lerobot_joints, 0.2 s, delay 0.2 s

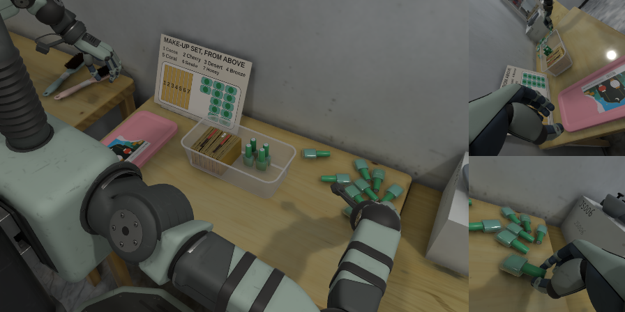R joints 146 98 28 108 43 17 -50, 469 -445 35, 19 32 -93, 87 -49 1, 6, tips 13 25 104, 13 51 105, 5 37 61, -8 34 54. L joints 140 80 59 119 65 -28 -102, 399 281 175, 1 0 -100, -47 88 -1, 23, tips 12 -22 104, 18 -57 105, 4 -57 106, -11 -57 102. Torso joints 619. Base. Camera -146 -520 795, 57 41 -71, 57 -82 -1
{"right_j1.pos": 145.7, "right_j2.pos": 97.6, "right_j3.pos": 28.5, "right_j4.pos": 107.7, "right_j5.pos": 43.4, "right_j6.pos": 17.1, "right_j7.pos": -49.8, "right_grip.pos": 8, "right_thumb_x.pos": 13.0, "right_thumb_y.pos": 25.0, "right_thumb_z.pos": 104.3, "right_index_x.pos": 13.1, "right_index_y.pos": 50.6, "right_index_z.pos": 105.1, "right_middle_x.pos": 5.4, "right_middle_y.pos": 36.8, "right_middle_z.pos": 61.3, "right_ring_x.pos": -8.2, "right_ring_y.pos": 34.0, "right_ring_z.pos": 54.1, "left_j1.pos": 140.2, "left_j2.pos": 79.9, "left_j3.pos": 59.2, "left_j4.pos": 119.2, "left_j5.pos": 64.5, "left_j6.pos": -28.4, "left_j7.pos": -101.9, "left_grip.pos": 28, "left_thumb_x.pos": 12.2, "left_thumb_y.pos": -21.7, "left_thumb_z.pos": 104.2, "left_index_x.pos": 17.7, "left_index_y.pos": -56.7, "left_index_z.pos": 105.1, "left_middle_x.pos": 3.7, "left_middle_y.pos": -57.0, "left_middle_z.pos": 105.7, "left_ring_x.pos": -10.7, "left_ring_y.pos": -56.8, "left_ring_z.pos": 102.3, "t1.pos": 618.7, "forward.pos": 0.0, "left.pos": 0.0, "turn_left.pos": 0.0}

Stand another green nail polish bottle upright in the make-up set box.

{"right_j1.pos": 146.9, "right_j2.pos": 91.3, "right_j3.pos": 28.1, "right_j4.pos": 110.4, "right_j5.pos": 44.8, "right_j6.pos": 17.4, "right_j7.pos": -41.5, "right_grip.pos": 5, "right_thumb_x.pos": 12.9, "right_thumb_y.pos": 26.4, "right_thumb_z.pos": 104.0, "right_index_x.pos": 13.1, "right_index_y.pos": 49.7, "right_index_z.pos": 104.8, "right_middle_x.pos": 5.4, "right_middle_y.pos": 36.7, "right_middle_z.pos": 61.1, "right_ring_x.pos": -8.3, "right_ring_y.pos": 34.0, "right_ring_z.pos": 54.4, "left_j1.pos": 140.2, "left_j2.pos": 80.0, "left_j3.pos": 59.2, "left_j4.pos": 119.3, "left_j5.pos": 64.6, "left_j6.pos": -28.4, "left_j7.pos": -101.9, "left_grip.pos": 29, "left_thumb_x.pos": 12.5, "left_thumb_y.pos": -21.0, "left_thumb_z.pos": 104.2, "left_index_x.pos": 17.7, "left_index_y.pos": -56.7, "left_index_z.pos": 105.2, "left_middle_x.pos": 3.7, "left_middle_y.pos": -57.0, "left_middle_z.pos": 105.7, "left_ring_x.pos": -10.7, "left_ring_y.pos": -56.3, "left_ring_z.pos": 102.3, "t1.pos": 618.7, "forward.pos": -0.1, "left.pos": 0.0, "turn_left.pos": 0.0}
